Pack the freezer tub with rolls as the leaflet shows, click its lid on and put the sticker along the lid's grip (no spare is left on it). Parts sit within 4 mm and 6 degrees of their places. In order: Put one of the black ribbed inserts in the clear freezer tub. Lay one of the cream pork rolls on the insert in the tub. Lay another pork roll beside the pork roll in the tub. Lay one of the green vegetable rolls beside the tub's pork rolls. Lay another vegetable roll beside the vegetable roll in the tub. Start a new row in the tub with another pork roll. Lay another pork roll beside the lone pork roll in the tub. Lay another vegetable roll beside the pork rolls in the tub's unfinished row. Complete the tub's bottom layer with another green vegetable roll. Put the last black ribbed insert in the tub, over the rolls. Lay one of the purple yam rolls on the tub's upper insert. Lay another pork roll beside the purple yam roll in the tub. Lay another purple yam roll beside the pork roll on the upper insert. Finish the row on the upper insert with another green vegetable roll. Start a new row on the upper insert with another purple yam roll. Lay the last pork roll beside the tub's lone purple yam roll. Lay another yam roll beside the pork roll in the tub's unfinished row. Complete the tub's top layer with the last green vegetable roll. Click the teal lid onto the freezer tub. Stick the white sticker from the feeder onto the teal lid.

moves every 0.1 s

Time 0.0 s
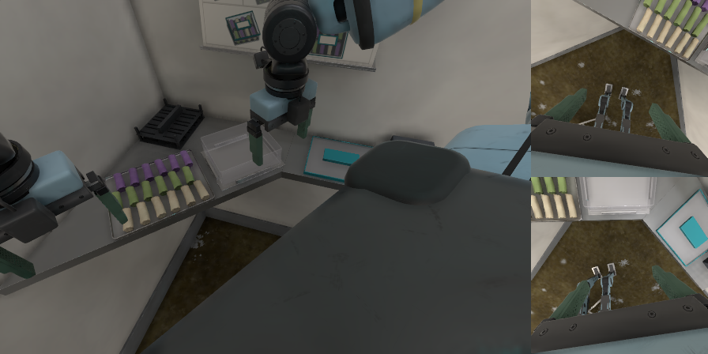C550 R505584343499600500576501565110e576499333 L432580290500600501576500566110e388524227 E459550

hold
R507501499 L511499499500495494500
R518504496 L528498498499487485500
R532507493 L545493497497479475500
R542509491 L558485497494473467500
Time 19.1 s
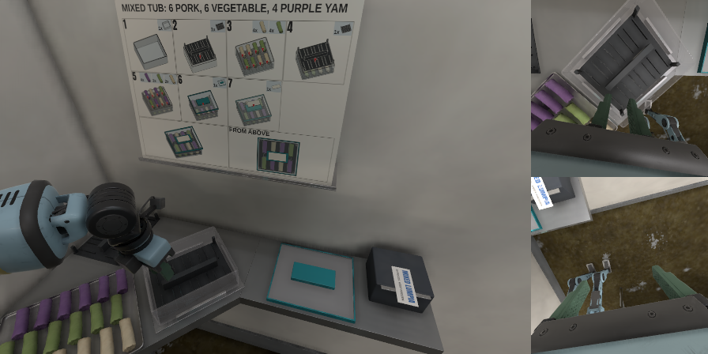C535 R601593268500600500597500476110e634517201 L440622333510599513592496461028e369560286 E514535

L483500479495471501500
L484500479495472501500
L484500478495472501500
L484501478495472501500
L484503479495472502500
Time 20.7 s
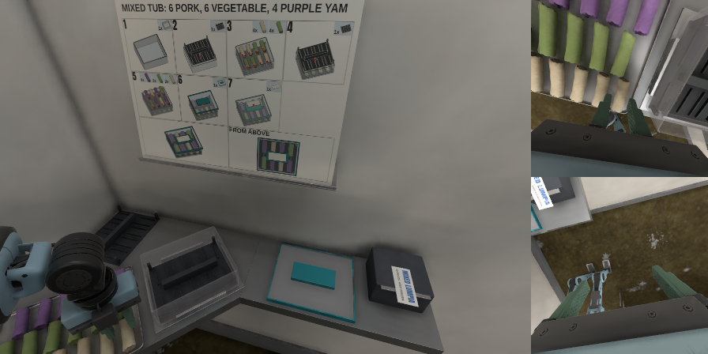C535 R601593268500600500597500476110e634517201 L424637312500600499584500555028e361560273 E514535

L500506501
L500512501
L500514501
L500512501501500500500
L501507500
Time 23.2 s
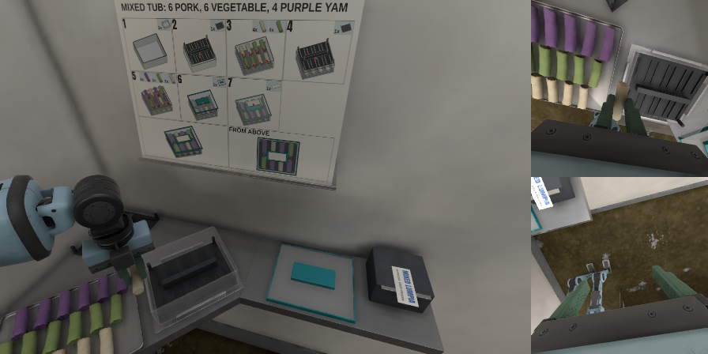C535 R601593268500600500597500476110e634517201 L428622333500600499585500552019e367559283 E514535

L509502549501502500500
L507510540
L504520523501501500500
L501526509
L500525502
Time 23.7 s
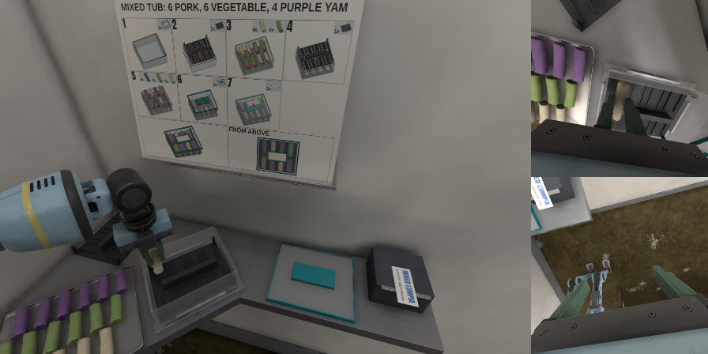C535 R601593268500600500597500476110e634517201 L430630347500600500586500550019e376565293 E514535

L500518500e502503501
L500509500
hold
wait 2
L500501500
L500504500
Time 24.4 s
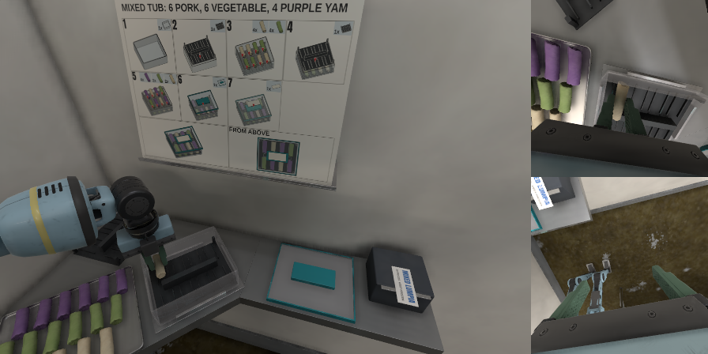C535 R601593268500600500597500476110e634517201 L430634348500600500586500550019e377566294 E514535

L500511500
L500517500
L500516500
L500511500
L500506500
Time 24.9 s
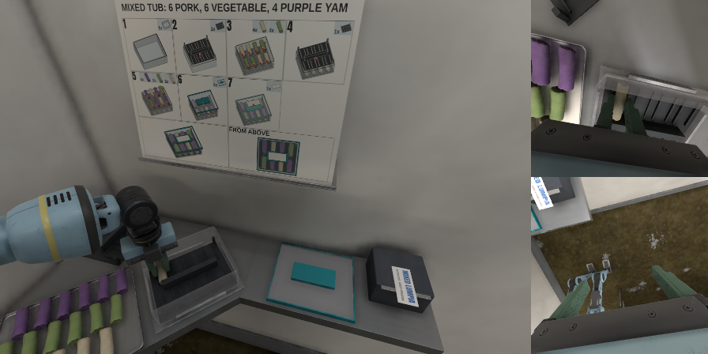C535 R601593268500600500597500476110e634517201 L430640348500600500586500551019e378568294 E514535

hold
hold
L500500500500500500510
hold
hold
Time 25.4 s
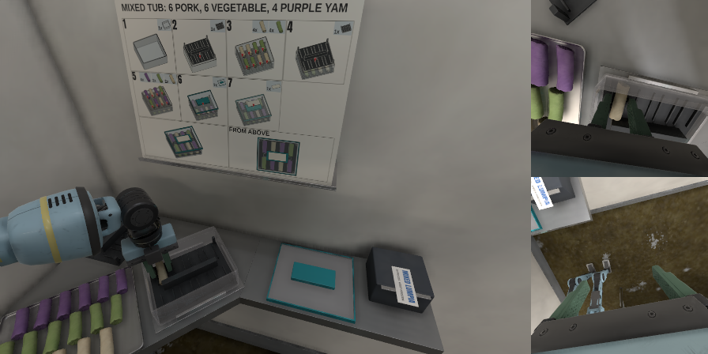C535 R601593268500600500597500476110e634517201 L430641348500600500586500550029e378569294 E514535

hold
L500498500
L500488500
L499476500
L499462498
L498457493
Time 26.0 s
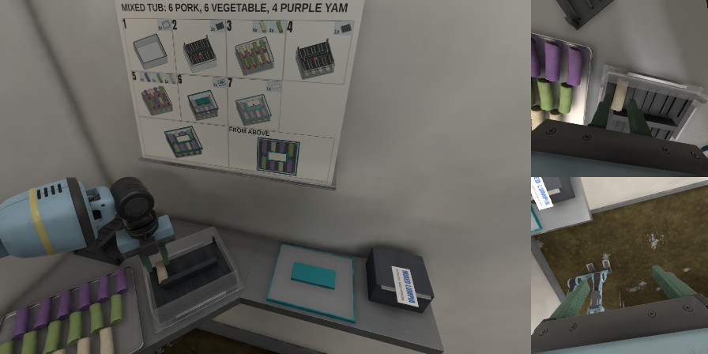C535 R601593268500600500597500476110e634517201 L430631347500600500586500550029e376565293 E514535

L491467477
L485485459
L481496450
L481501449
L481506449
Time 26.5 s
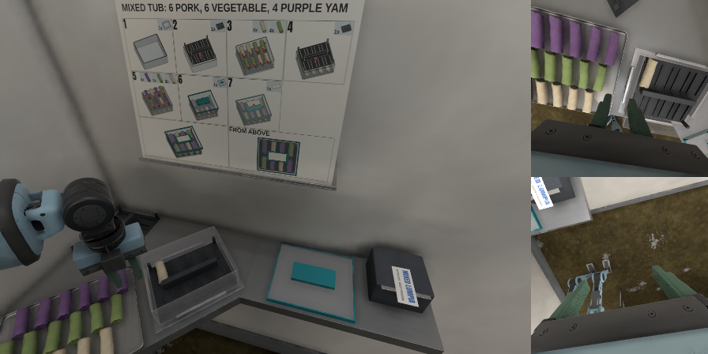C535 R601593268500600500597500476110e634517201 L423622327500600501586500550029e364558278 E514535

L482510451
L484520457
L487528465
L493529480
L498524493
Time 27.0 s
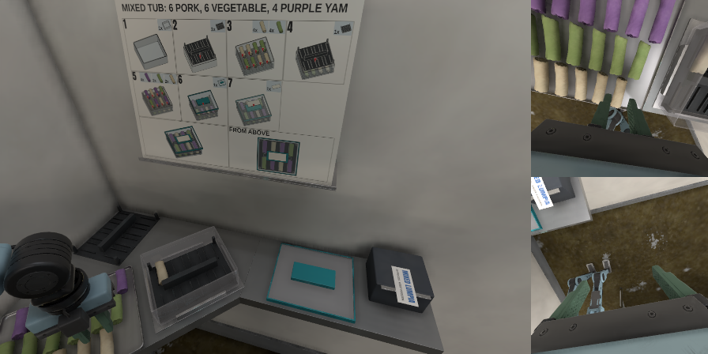C535 R601593268500600500597501476110e634517201 L415634308500600500586500550029e357553265 E514535

L500514499
hold
hold
hold
L500506500
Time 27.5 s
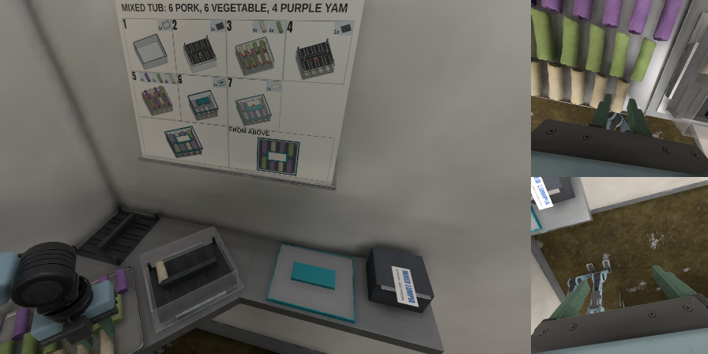C535 R601593268500600500597500476110e634517201 L415637307500600500586500550029e357555265 E514535

L500513500
L501515500
L501512500
L500507500
hold
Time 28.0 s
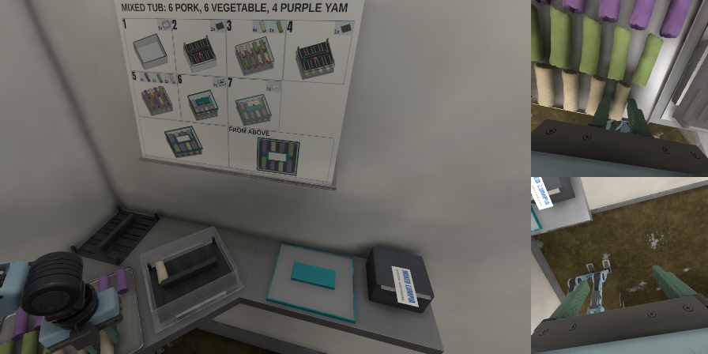C535 R601593268500600500597500476110e634517201 L415643307500600500586500550029e358557267 E514535

hold
hold
L500500500500500500497
L500500500500500500496
hold
L500500500500500500497
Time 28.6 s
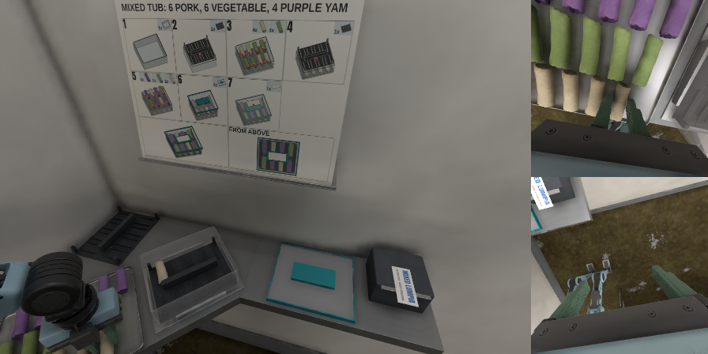C535 R601593268500600500597500476110e634517201 L415643307500600500586500550022e358557267 E514535

hold
L500500500500500500497
hold
hold
L500493500
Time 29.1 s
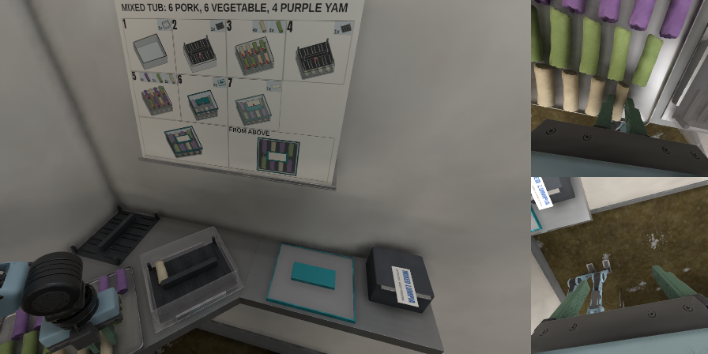C535 R601593268500600500597500476110e634517201 L415643307500600500586500550020e358557267 E514535

L500481500
L502468504500500500497
L505459510500500500496
L511460522500500500509
L518471535500500501497e513507529
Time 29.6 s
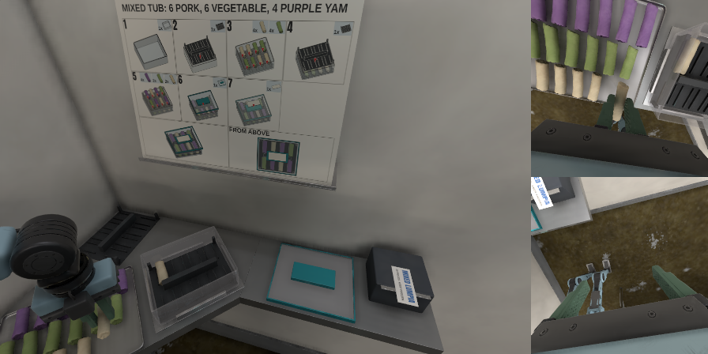C535 R601593268500600500597500476110e634517201 L419625314500600500586500551019e357554267 E514535

L524484544499500501496
L525493549500500500509
L526498549500500500509
L526499549
L526501548e533509537
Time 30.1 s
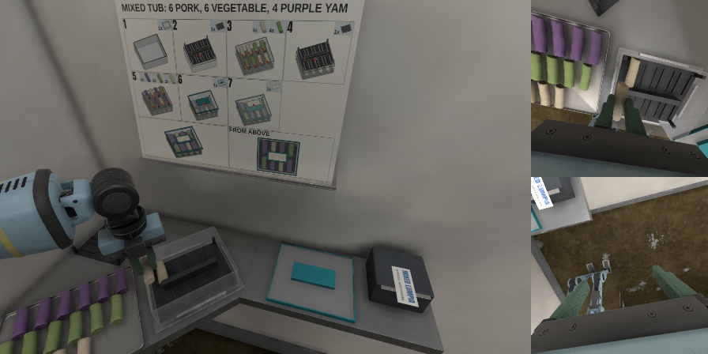C535 R601593268500600500597500476110e634517201 L432622339500600499586501551019e371562289 E514535

L525503547
L521509538
L512519523
L504529510
L501538502
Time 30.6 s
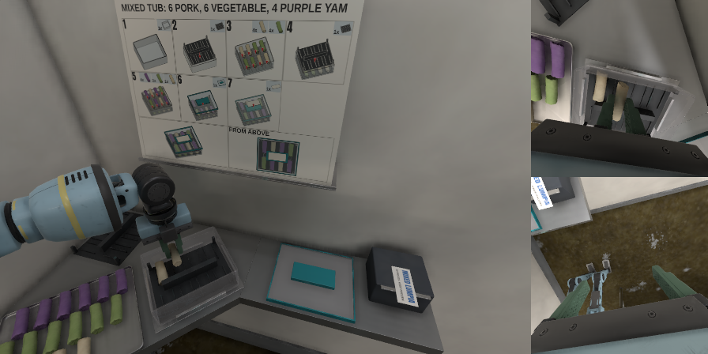C535 R601593268500600500597500476110e634517201 L440631353499600500586501551019e385567300 E514535

L500536500
L500526500
L500514500
L500506499
hold
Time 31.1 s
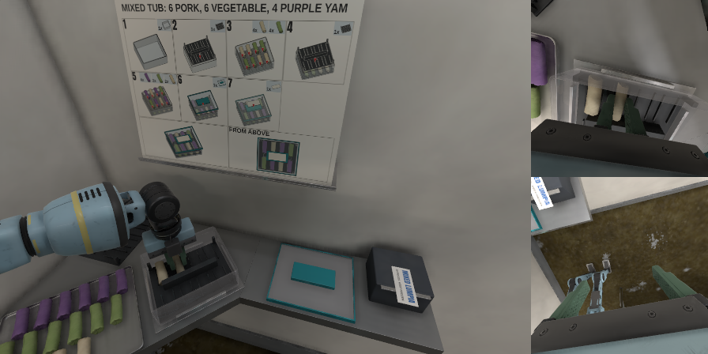C535 R601593268500600500597500476110e634517201 L440641353500600500586500550019e386572300 E514535

hold
hold
L499500500500500500510
hold
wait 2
L500494500
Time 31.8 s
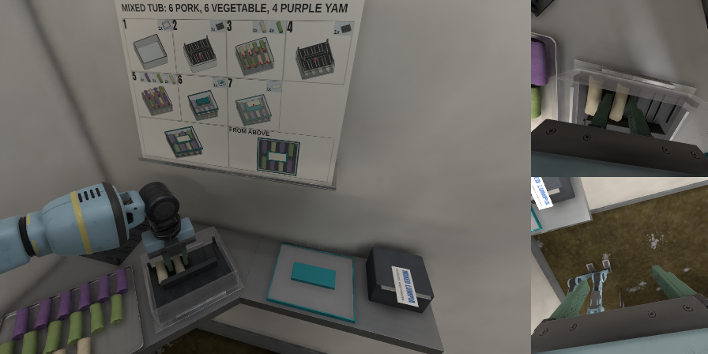C535 R601593268500600500597500476110e634517201 L440641353500600500586500550029e386572300 E514535

L500483501e497490501
L500470501
L500458499
L491460491501501501500
L477475478503501502500
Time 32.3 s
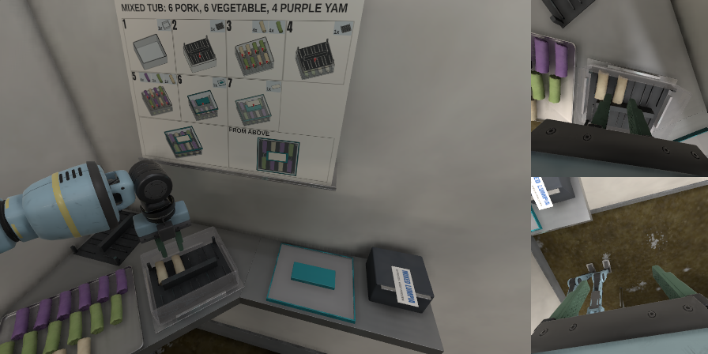C535 R601593268500600500597500476110e634517201 L438625352499600501587500550029e382565299 E514535

L466490468505502503500
L463497464505502503500
L463501464505502503500
L464505464505502503500
L468514468505502502500
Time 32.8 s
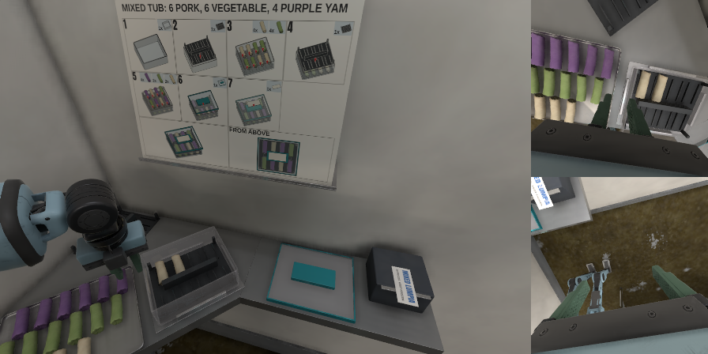C535 R601593268500600500597501476110e634517201 L419623333494599511588500547029e364558279 E514535

L474526474504502502500
L483531483
L492528493501500500500
L498518499
L500508500
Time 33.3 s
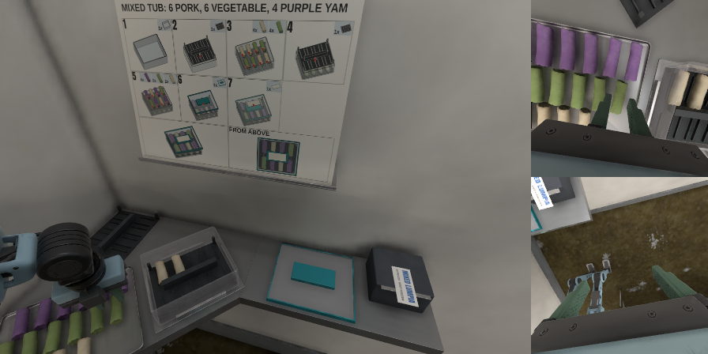C535 R601593268500600500597500476110e634517201 L411636326492598516589500546029e359558270 E514535

hold
hold
hold
L501506500
L501513499
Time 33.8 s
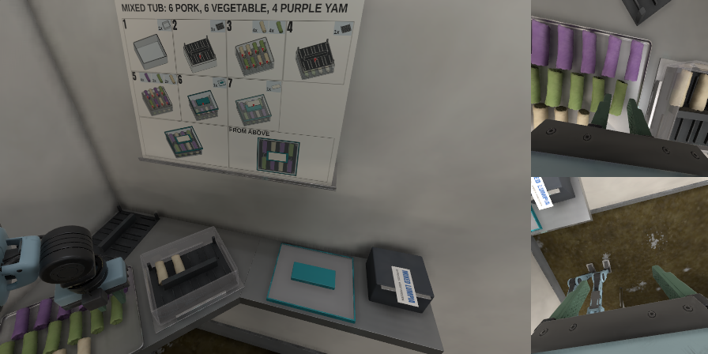C535 R601593268500600500597500476110e634517201 L412639325492599515589500546029e360558271 E514535

L500515499
L500512500
L500507500
hold
hold
L500500500500500501497
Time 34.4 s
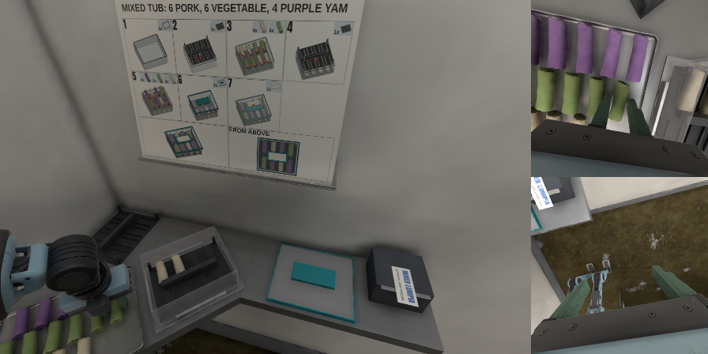C535 R601593268500600500597500476110e634517201 L411643325492598515589500546029e360560272 E514535

L500500500500500501496
hold
L500500500500500500497
hold
L500500500500500500497
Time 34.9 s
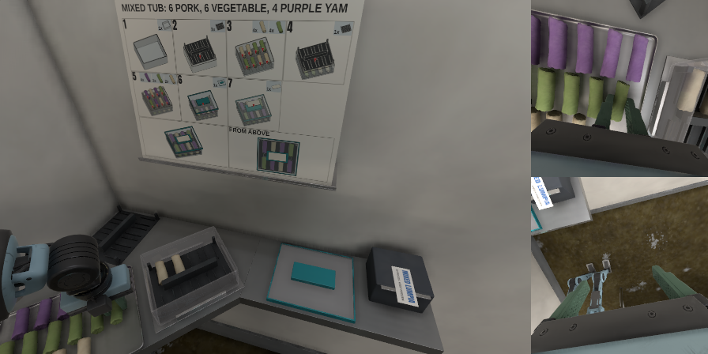C535 R601593268500600500597500476110e634517201 L412643325491598516589501546022e360560272 E514535

hold
hold
L500498500
L500488500
L501475501500500499497
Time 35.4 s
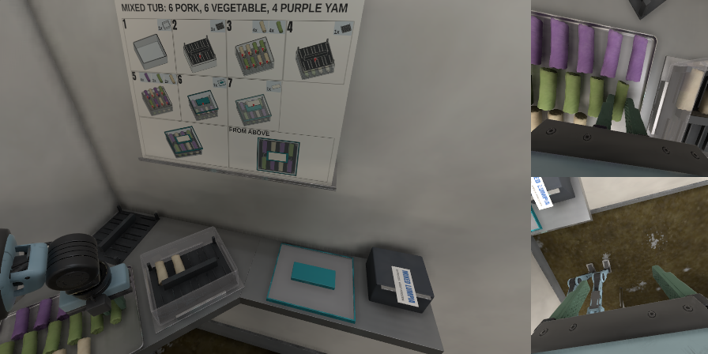C535 R601593268500600500597500476110e634517201 L411641325491598515589501546020e360559272 E514535

L504462505500500499496
L509456509500500500509
L521463519500499501497e510498521
L533477528499499501496
L539489535500499500509
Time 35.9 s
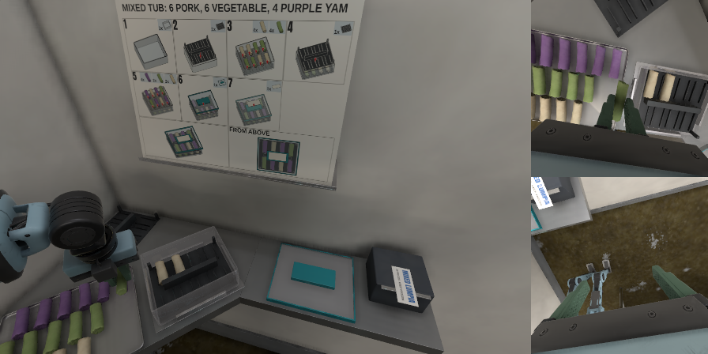C535 R601593268500600500597500476110e634517201 L420622333492598515589500546018e364557279 E514535

L540497536500498500509
L541499536500498500509
L541500536501498500500
L540502535501498500500
L537505533
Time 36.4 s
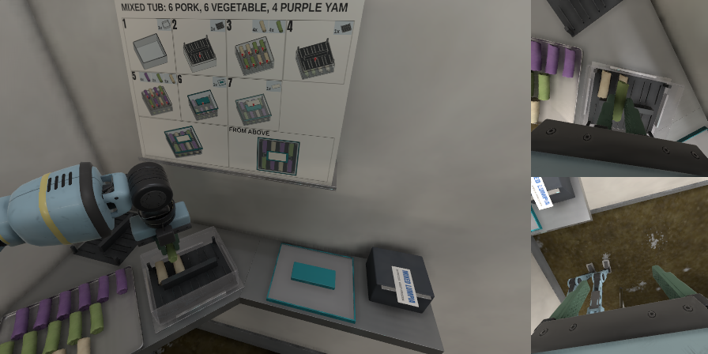C535 R601593268500600500597500476110e634517201 L442622352491599514587500550018e384565300 E514535

L526513522
L513524511501500500500
L503534503e508511501
L500537501e505511499
L500531500
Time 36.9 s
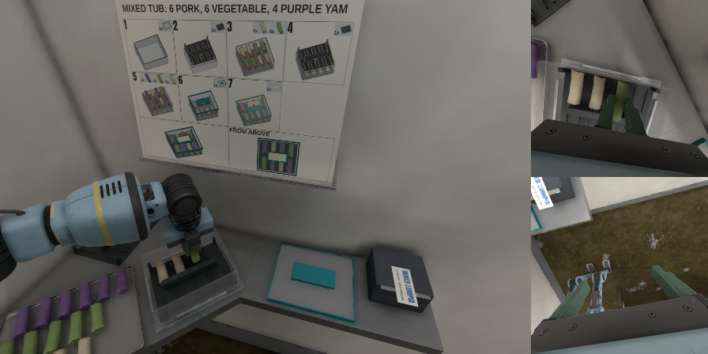C535 R601593268500600500597500476110e634517202 L449635359491598515587500550018e393571305 E514535

L500522499
L500509500
hold
hold
hold
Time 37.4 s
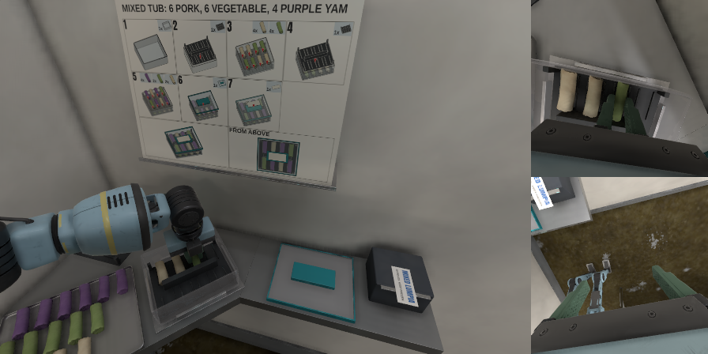C535 R601593268500600500597500476110e634517201 L449641359491598515587500550018e394573304 E514535

L500500500500499500510
hold
L500500500500500500500
hold
L500497500
L500487500
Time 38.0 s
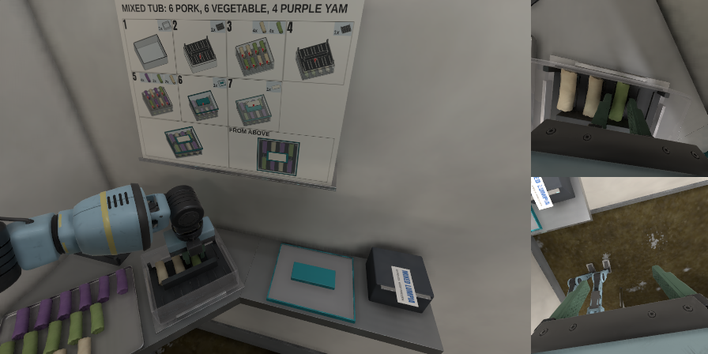C535 R601594268500600500597500476110e634517201 L449641358491598515586500550028e394573304 E514535

L499474500
L496461498
L491455493501500501500
L477469481502499502500
L463487470504499503500e461486474
